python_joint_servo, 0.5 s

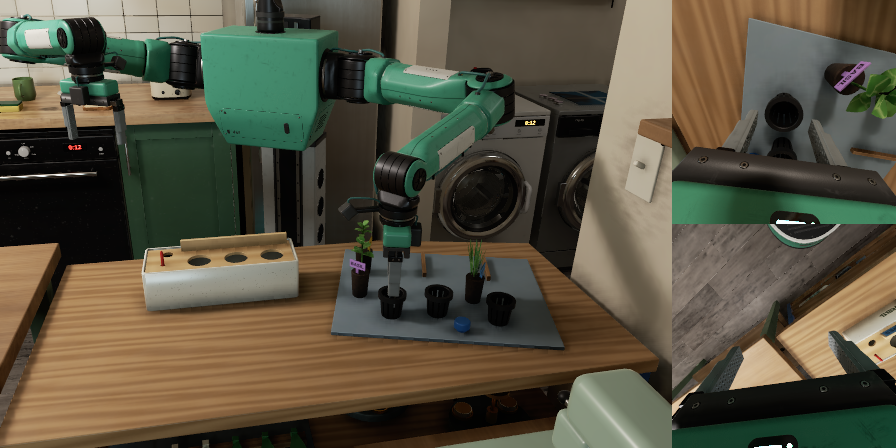R joints 108 50 -92 111 -75 97 -118, 525 -225 271, 0 0 -100, 0 100 0, 110. L joints 95 60 -105 85 -87 79 -54, 631 457 86, 0 0 -100, -98 -20 0, 66. Torso joints 647. Base. Camera 1609 607 643, -88 -24 -41, -27 96 2
right.servo_j([1.887, 0.864, -1.606, 1.936, -1.306, 1.687, -2.058])
right.gripper.move(0.110)
left.servo_j([1.663, 1.050, -1.837, 1.484, -1.511, 1.384, -0.944])
left.gripper.move(0.066)
torso.move(0.647)
base.move(0.000, 0.000, 0.000)

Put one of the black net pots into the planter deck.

left.servo_j([1.663, 1.047, -1.836, 1.485, -1.512, 1.385, -0.940])
base.move(0.000, 0.000, -0.001)
